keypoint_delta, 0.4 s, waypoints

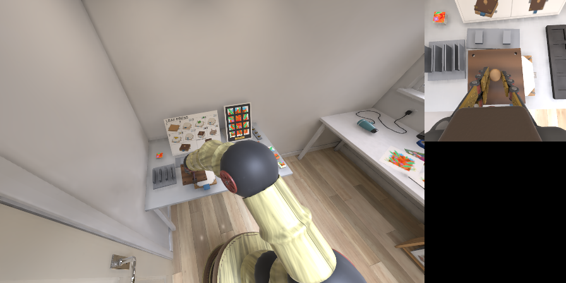R -122 797 493, -11 91 41, 97 1 26, 30. Base. Camera 924, 0 73 68, 100 0 0

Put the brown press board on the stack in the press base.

R560518508527497516470496501 B500500500
